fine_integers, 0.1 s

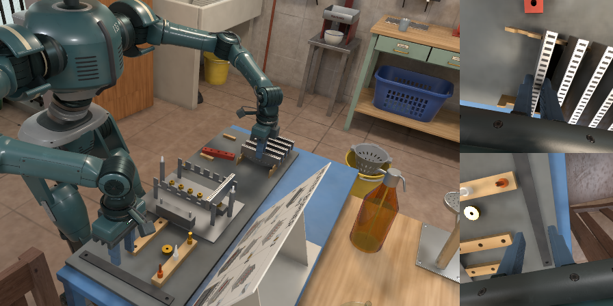R 481 -340 95, 0 0 -100, 3 -100 0, 34. L 541 252 58, 0 0 -100, -1 100 0, 11. Base. Camera 901 -760 759, -35 75 -56, 87 48 10
48061,-33974,9525,31388,462,-31,3353,54147,25207,5806,115,-31393,11,1144,0,0,0

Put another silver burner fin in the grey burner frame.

48060,-33982,9522,31389,462,-29,3353,54147,25208,6356,48,-31395,18,0,-3,2,-1
